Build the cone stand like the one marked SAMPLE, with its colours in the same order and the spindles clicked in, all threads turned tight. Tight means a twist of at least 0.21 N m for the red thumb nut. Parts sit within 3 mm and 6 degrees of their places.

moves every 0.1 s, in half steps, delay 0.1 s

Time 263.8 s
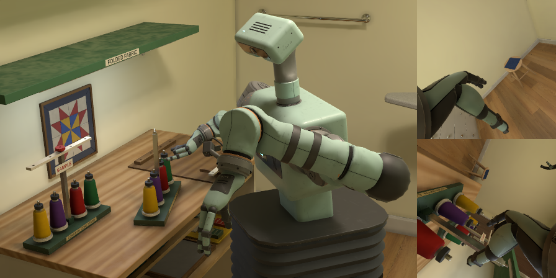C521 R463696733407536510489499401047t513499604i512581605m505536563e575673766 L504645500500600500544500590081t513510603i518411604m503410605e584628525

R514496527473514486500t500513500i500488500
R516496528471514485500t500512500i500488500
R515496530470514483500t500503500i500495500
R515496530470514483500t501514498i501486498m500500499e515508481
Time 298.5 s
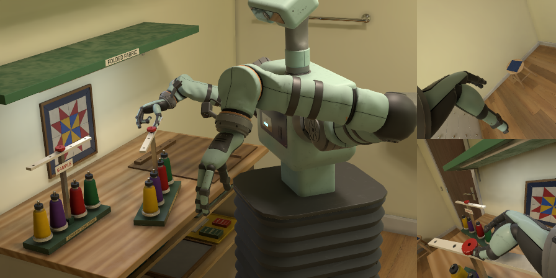C521 R443672736491556418401500511024t510513604i513562605m505536562e541669775 L504625501500600500544500590081t513510603i518411604m503410605e586600529

R484496469t503503500e481510495
R515498478t505506500e515506494
R556500494t506511500e562502490
R567500510t504510499e571498488
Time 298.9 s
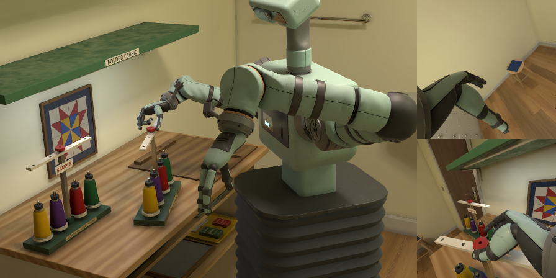C521 R445672732491556418401500511026t511511605i513563605m505536562e542670774 L504625500500600500544500590081t513510603i518411604m503410605e587600529

R554498523t500502500
R523496526t499498500
R498498524
R511498524t499498500i500492499
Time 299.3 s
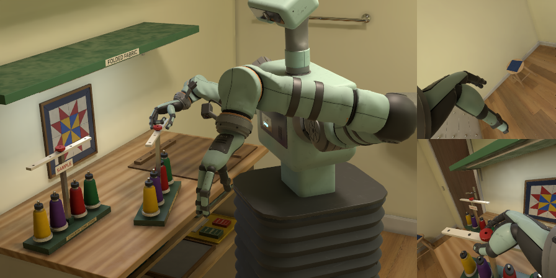C521 R455672735490556418401499511022t514518604i513569606m505536562e552670772 L504626500500600500544500590081t513510603i518411604m503410605e587600529

R529498521i500492499
R502498510i500490499
R463496504i501489499
R448496510i500496500
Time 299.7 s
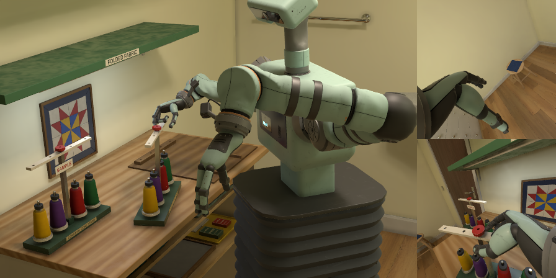C521 R456673739490556418401499511021t513516604i512563605m505536562e554669772 L504625500500600500544500590081t513510603i518411604m503410605e586600529

R449498513i500502500
R451500491i500503501e453506504
R461498466e460510499
R494496469i500502500
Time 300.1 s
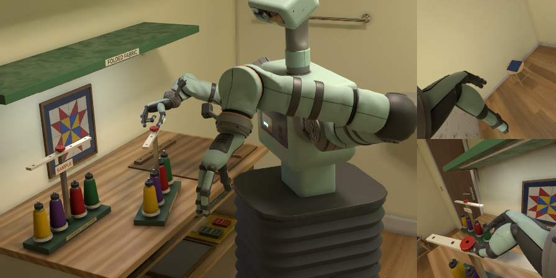C521 R445673739491556418401500511020t513516604i513561605m505536562e542669775 L504625500500600500544500590081t513510603i518411604m503410605e587600529

R520498478
R504498473t503504500
R485498467t504503500
R515498478t505506500
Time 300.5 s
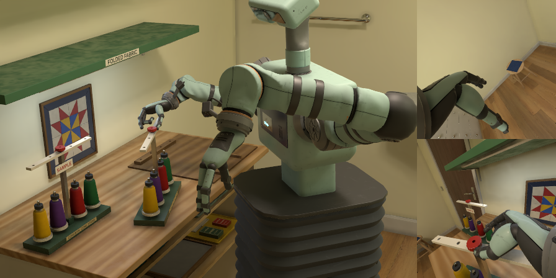C521 R444672734491556418401500511026t509512604i513563605m505536562e541669774 L504625501500600500544500590081t513510603i518411604m503410605e586600529

R556500494t505512500
R567500510t504510500
R552496521t500502500
R520496526t499498500
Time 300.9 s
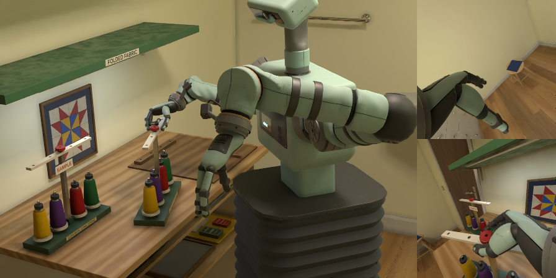C521 R452673732490557418401500511019t514518604i513563605m505536562e550669773 L504626500500600500544500590081t513510603i518411604m503410605e586600529

R497498526t498497500i500495500
R512498523i500492500e511502496
R531498519i500492500
R501498511i501490499
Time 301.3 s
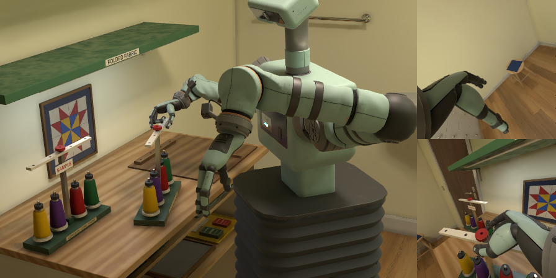C521 R455673737491556418401500511023t513517604i512568606m505536562e553669773 L504625500500600500544500590081t513510603i518411604m503410605e586600529

R462496503i501489499
R447496509i501497499
R450498514i500502500
R453500491
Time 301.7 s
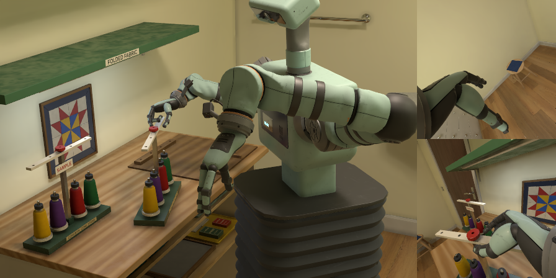C521 R450672739491556418401499511019t513516604i513559605m505536562e548668774 L504625500500600500544500590081t513510603i518411604m503410605e586600529

R461498466i500503501
R494496469
R520498478
R503500471e501510493
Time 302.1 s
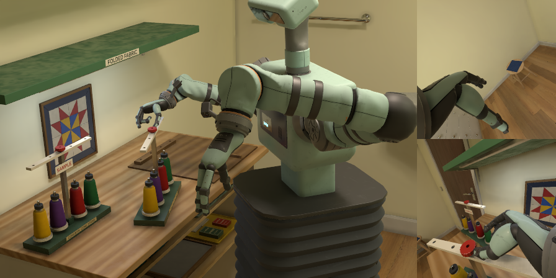C521 R443672737491556418401500511024t510513604i513563606m505536562e541668775 L504625501500600500544500590081t513510603i518411604m503410605e586600529

R484498466t504503501e482512493
R514498476e516508493
R556500494t506512500
R565500511t504510499
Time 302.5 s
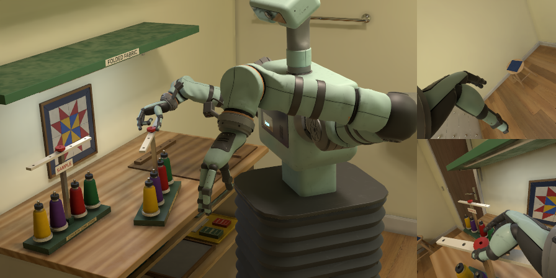C521 R445673731491556418401500511026t512511605i513563606m505536562e542669774 L504625500500600500544500590081t513510603i518411604m503410605e587600529

R552498524t500502500
R522496528t498498500
R498498524i499495499
R512498523i499492499
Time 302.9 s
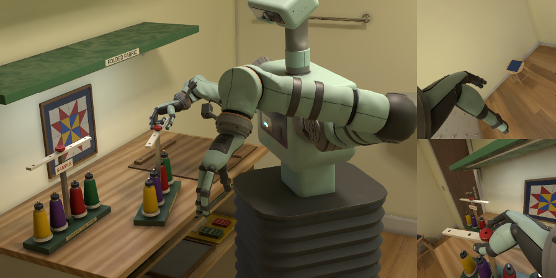C521 R455673735490556418401499511022t514518605i513569606m505536562e553668773 L504626500500600500544500590081t513510603i518411604m503410605e587600529

R529498518i499492499
R501496511i500490499
R463496504i501489499
R448498510i501496500
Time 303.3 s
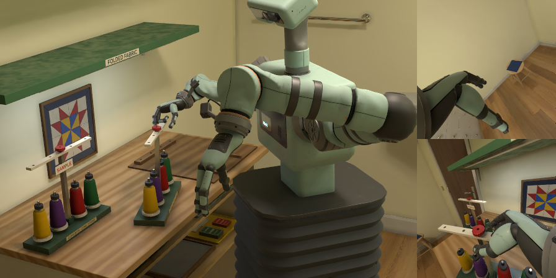C521 R456673739490556418401500511021t513516605i512563605m505536562e554668773 L504625500500600500544500590081t513510603i518411604m503410605e586600529

R449498513i501502501e450504508
R451498491e452506502
R461498466e459506500
R494496469
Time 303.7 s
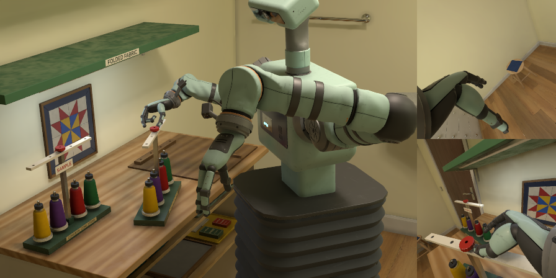C521 R445673739491556418401500511020t513516605i513561606m505536562e543668775 L504625500500600500544500590081t513510603i518411604m503410605e587600529

R520498478i499501500
R504498473
R484498469t504503500
R507498488t505506500
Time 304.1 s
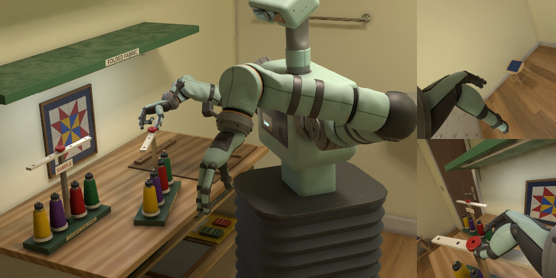C521 R445673734491556418401500511025t509512604i513562606m505536562e542668775 L504625501500600500544500590081t513510603i518411604m503410605e586600529

R541500510t506511500
R536500513t505511499
R517498508t501504500
Rt499499500
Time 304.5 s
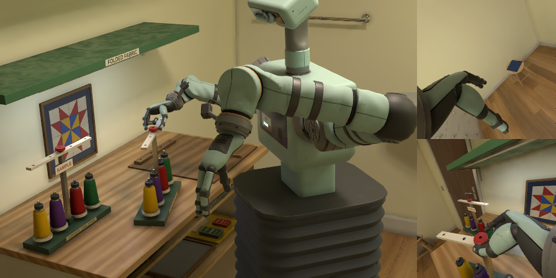C521 R449673734491556418401500511019t514518604i512562606m505536562e547668774 L504626500500600500544500590081t513510603i518411604m503410605e587600529

hold
hold
hold
Rt499499500
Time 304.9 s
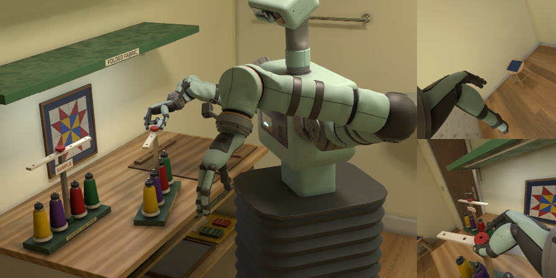C521 R449673735491556418401500511020t513517604i512562606m505536562e547668774 L504625500500600500544500590081t513510603i518411604m503410605e587600529

hold
hold
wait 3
R509498489
R518498481
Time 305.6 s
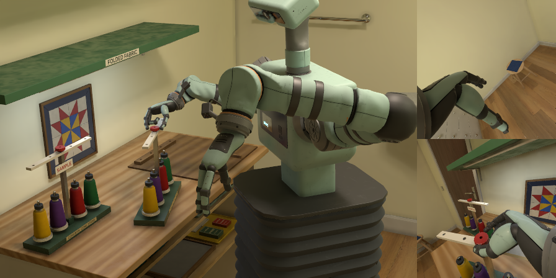C521 R449673734491556418401500511021t513516604i512562606m505536562e547668774 L504625500500600500544500590081t513510603i518411604m503410605e587600529

R532498495
R537496514
R517496524
R498498524i501492499
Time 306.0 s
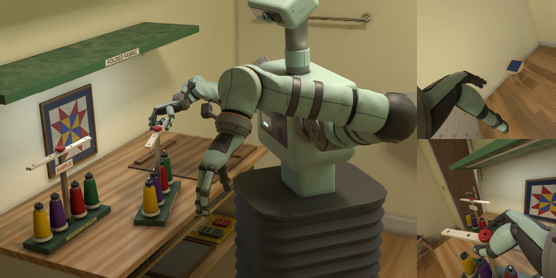C521 R455673733490556418401499511024t513516604i512569606m505536562e553668773 L504626500500600500544500590081t513510603i518411604m503410605e587600529

R512498523i501490499
R531498519i501490499e526502490
R501498511i501489499
R461496504i501489498
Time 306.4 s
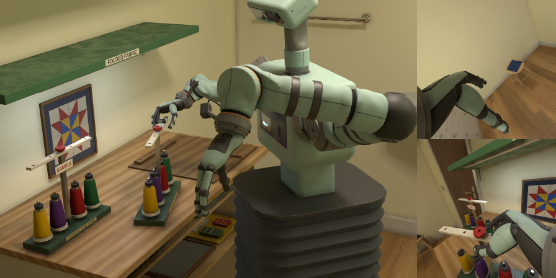C521 R457673738490556418401500511024t513516604i512568606m505536562e556668772 L503625500500600500544500590081t513510603i518411604m503410605e586600529

R447496509i501492498
R449498513i500502500
R452498490i499505501
R461498466
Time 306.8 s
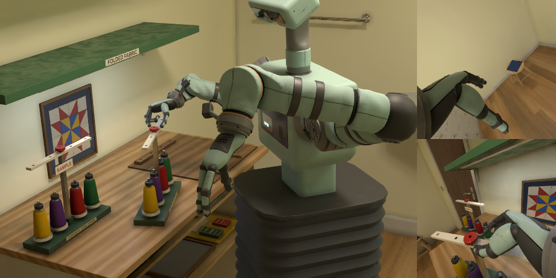C521 R448673740491556418401500511018t513516604i513558604m505536562e546667775 L504625500500600500544500590081t513510603i518411604m503410605e587600529

R491496470
R519496479
R506498474t503504500
R485498467t504503500
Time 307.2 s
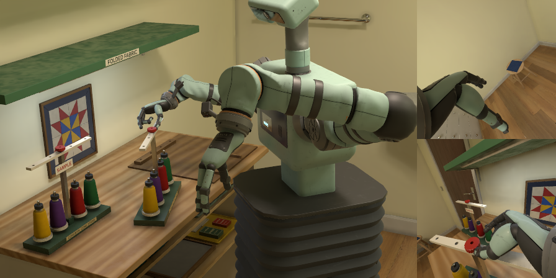C521 R445673735491556418401500511022t510514604i513562605m505536562e543667776 L504625501500600500544500590081t513510603i518411604m503410605e586600529

R515500478t505506500
R555500495t506511500e561506488
R565498511t504509500e571504485
R552496521t500501500
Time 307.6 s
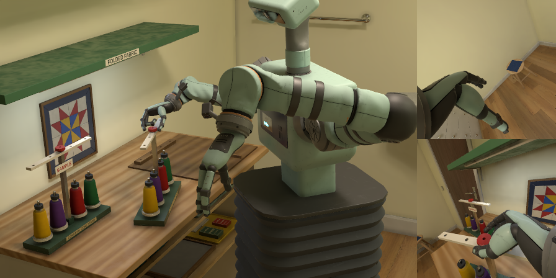C521 R449673731491557418401500511021t514516604i513562605m505536562e547668774 L504626500500600500544500590081t513510603i518411604m503410605e587600529

R523496526t498498500
R500498526
R512498523i501492500
R529498518i501491500
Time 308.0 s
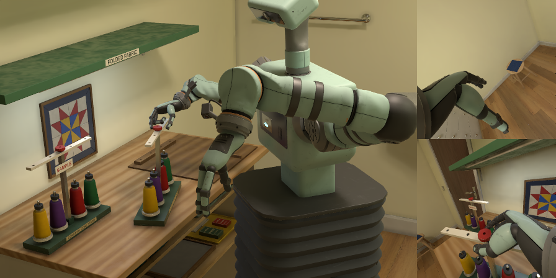C521 R454673736491556418401499511023t513517605i512568605m505536562e553668773 L504626500500600500544500590081t513510603i518411604m503410605e587600529

R503498512i501489500
R463498504i501487499
R448496510i500495499
R450498514i500502500
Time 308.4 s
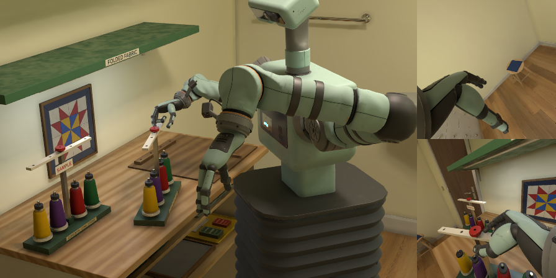C521 R453673739491556418401499511019t513516604i513559605m505536562e551667774 L504625500500600500544500590081t513510603i518411604m503410605e586600529

R452498492i499504500
R461498466e459508500
R492498468
R519498479i500501500
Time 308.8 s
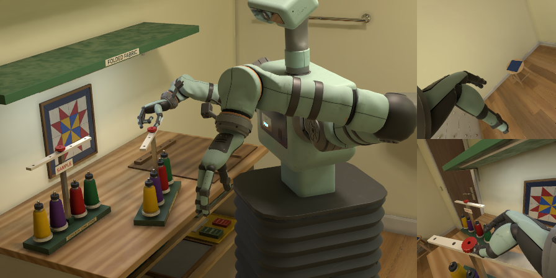C521 R443673737491556418401500511024t511513605i513562605m505536562e541667776 L504625500500600500544500590081t513510603i518411604m503410605e586600529

R504498473t504504500
R484498469t504503500
R507498488t506506500
R541498510t507512500
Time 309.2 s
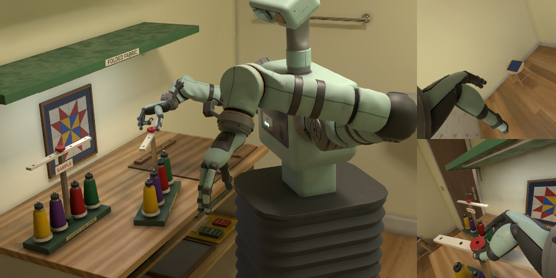C521 R444673733491556418401500511029t508508604i513562605m505536562e541668776 L505625501500600500544500590081t513510603i518411604m503410605e586600529

R537498512t506511500
Rt501503500
Rt499499500
Rt498497500
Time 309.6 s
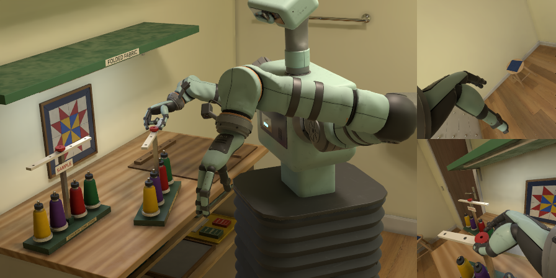C521 R449673734491557418401499511018t515519604i513562605m505536562e548667775 L504626500500600500544500590081t513510603i518411604m503410605e586600529

hold
hold
hold
R500498500500486500500i500501500
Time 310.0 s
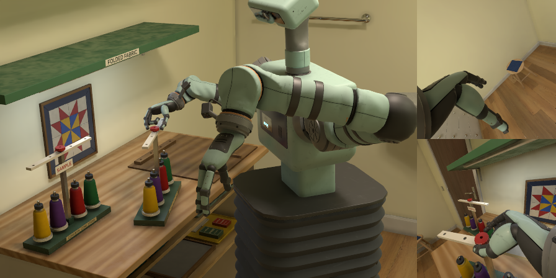C521 R450673734491556418401500511021t513516604i513562605m505536562e548667775 L504625500500600500544500590081t513510603i518411604m503410605e586600529

R498498499500472500500
R497498500500468500500
R494498501500466500500
R494498501500466500500
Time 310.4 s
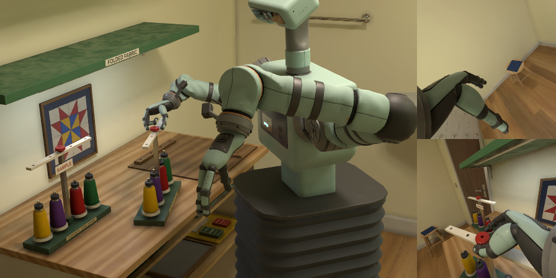C521 R450673734507556418400499491021t513516604i513563605m505536562e542666776 L504625500500600500544500590081t513510603i518411604m503410605e586600529

R497498500500468500500
R498496499500468500500
R498496499500468500500
R497498497500468500500
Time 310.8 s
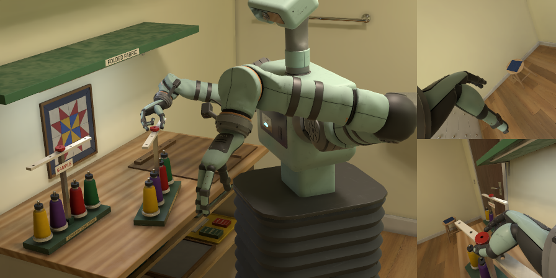C521 R449673734527556422406499467021t513516604i513563605m505536562e532663778 L504625500500600500544500590081t513510603i518411604m503410605e586600529

R496498499500470500500
R497496500500480500500
hold
R503496500
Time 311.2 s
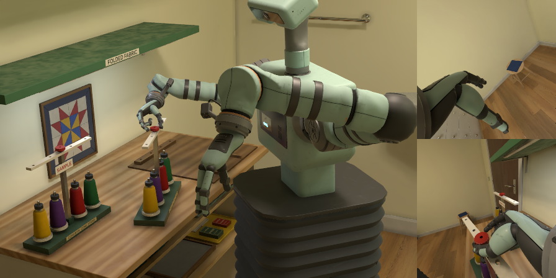C521 R449673734541556428413499450021t513516604i513563605m505536562e523660779 L504625500500600500544500590081t513510603i518411604m503410605e586600529

hold
hold
hold
R503498500t499503500i500498500
Rt499508500i500492500
